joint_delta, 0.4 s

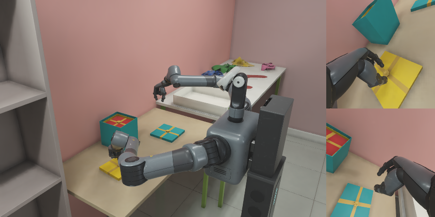R joints 76 82 -63 108 70 -74 60, 642 -299 992, 0 0 -100, 97 -22 0, 16, tips 17 24 123, 26 69 125, 6 43 75, -13 40 66. L joints 63 73 -73 114 63 -44 35, 603 164 801, 0 0 -100, -86 51 0, 17, tips 17 -23 124, 26 -69 125, 6 -43 74, -13 -40 66. Torso joints 513. Base. Camera -288 1113 1698, 49 -77 -42, -84 -54 1

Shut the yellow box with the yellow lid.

R500500500501500500500501t500500500i500500500m500500499r500500500 L495493497493495506495501t500500500i500500500m500500500r500500500
